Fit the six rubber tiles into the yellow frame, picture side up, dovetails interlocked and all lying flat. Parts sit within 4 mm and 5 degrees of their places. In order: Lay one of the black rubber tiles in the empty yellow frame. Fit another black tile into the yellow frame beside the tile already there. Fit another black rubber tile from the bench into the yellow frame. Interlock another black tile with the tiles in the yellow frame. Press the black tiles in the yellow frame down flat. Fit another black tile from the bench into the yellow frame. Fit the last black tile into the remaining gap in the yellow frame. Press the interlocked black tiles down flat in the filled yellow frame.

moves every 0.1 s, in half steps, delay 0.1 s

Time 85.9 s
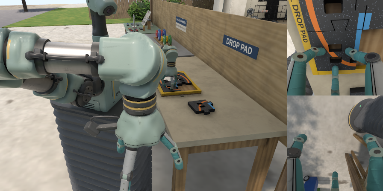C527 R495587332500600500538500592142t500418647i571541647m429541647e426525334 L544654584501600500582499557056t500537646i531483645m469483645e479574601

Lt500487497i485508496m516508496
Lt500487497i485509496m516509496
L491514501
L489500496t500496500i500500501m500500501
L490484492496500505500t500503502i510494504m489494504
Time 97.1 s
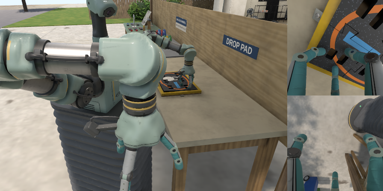C527 R495587332500600500538500592142t500418647i571541647m429541647e426526334 L574654588501600501406500534055t500535646i531483646m469482646e508574597

L497504501t500508502i505496502m496497501
L498486499t500518501i514490501m487492500
L500456500t500525500i521487501m481488500
L498426499t500516499i518489499m486492500e484496505
L488406492t500503499i506497499m495497500
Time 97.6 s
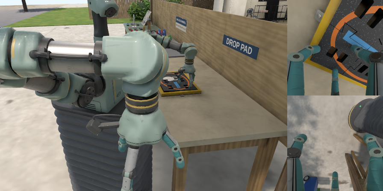C527 R496587333500600500538500592142t500418647i571541647m429541647e426526334 L575650588500600500406500534090t500555647i546473647m455474647e507573597

L478400482t500496500i498502500
L465402472i496503500m502501500
L457408465
L450420460m501501500
L450436460
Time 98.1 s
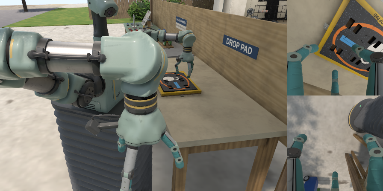C527 R496587332500600500538500592142t500418647i571541647m429541647e425526334 L568628583500600500406500534091t500553647i546473647m454473647e500570599

L458452467
L470466475
L484482486
hold
hold
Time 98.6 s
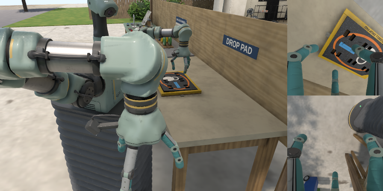C527 R496587332500600500538500592142t500418647i571541647m429541647e426526334 L561619576500600501406500534091t500553647i546473647m454473647e495567599

L497498501
hold
hold
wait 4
L495510509500512500500t500509500i508496500m492495500
L492524516500528500500t500517500i515491500m485491500e489506503
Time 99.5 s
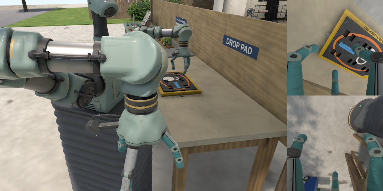C527 R496587332500600500538500592142t500418647i571541647m429541647e425526334 L561619577500600500406500534091t500553647i546473647m454473647e495567599

L488540530500546500500t500520500i520488500m480488500e480506504
L487552538500560500500
L485558544500566500500t500510499
L483560545500568500500
L484560543501568498500t500502500
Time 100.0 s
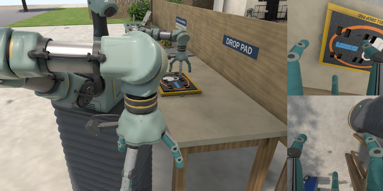C527 R496587332500600500538500592142t500418647i571541647m429541647e425526334 L559629584500600500425500566138t500576647i567461647m433461647e491568600

L484560543501570498500
L484560543501570498500e491508501
L484558543500568500500
L486548535500556500500
L489536526500542500500
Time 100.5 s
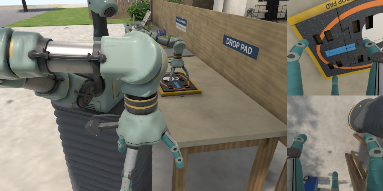C527 R496587332500600500538500592142t500418647i571541647m429541647e426526334 L556644594500600500472500596140t500578647i568461647m433461647e488568600

L493526515500524500500
L496522505
L498520499
L498518499501500498500
L497518501
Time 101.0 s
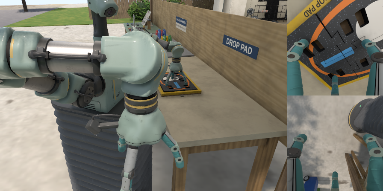C527 R496587332500600500538500592142t500418647i571541647m429541647e426526334 L555652597500600500491500600140t500578647i568461647m433461647e488569600

L497518501
L497520501
L497524501m500501500
L497524503i498501501
hold
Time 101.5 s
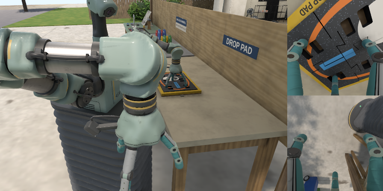C527 R495587332500600500538500592142t500418647i571541647m429541647e426526334 L555654597501600500491500600142t500579646i569460646m432461646e489570600

Li497501501
hold
Lt500498501m501501501
Li496502502
L497520503t500501501i498500502m499500501
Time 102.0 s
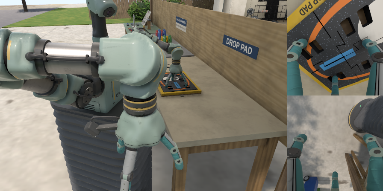C527 R496587332500600500538500592142t500418647i571541647m429541647e426526334 L555654597501600500491500600142t500579646i570460646m431460646e489570600

L497506501
L497488501m498499501
L497458501t500502500i499500501e483492501
L496428499i500500501m499499500e481486500
L491404491i502499500e477474499
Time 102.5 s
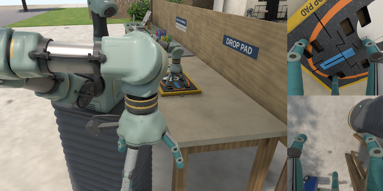C527 R496587333500600500538500592142t500418647i571541647m429541647e426526334 L555652598500600500491500600142t500580647i568460647m429460647e488569600

L482398479i502499499e473470497
L471400467i501500499e465468497
L464408456
L459422453
L459436453
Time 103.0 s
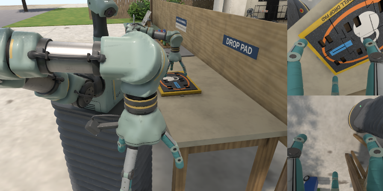C527 R496587332500600500538500592142t500418647i571541647m429541647e426526334 L550630592501600500491500600142t500581647i570460647m429460647e481562600

L465452461
L474466470
L484482484
L494492494
hold
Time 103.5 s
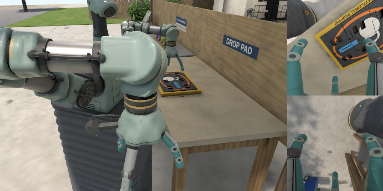C527 R496587332500600500538500592142t500418647i571541647m429541647e426526334 L544619584501600500491500600142t500581647i570460647m429460647e474558599

hold
hold
hold
hold
hold
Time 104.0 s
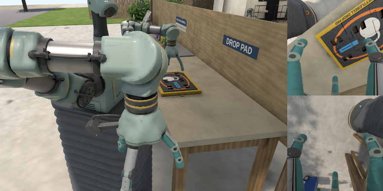C527 R496587332500600500538500592142t500418647i571541647m429541647e426526334 L544619584500600500491500600142t500581647i570460647m429460647e474558599

hold
hold
hold
hold
hold
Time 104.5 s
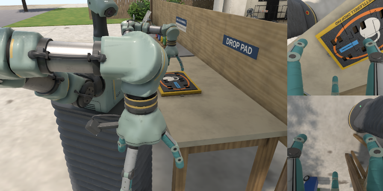C527 R496587332500600500538500592142t500418647i571541647m429541647e426526334 L544619584500600500491500600142t500581647i570460647m429460647e475558599

done
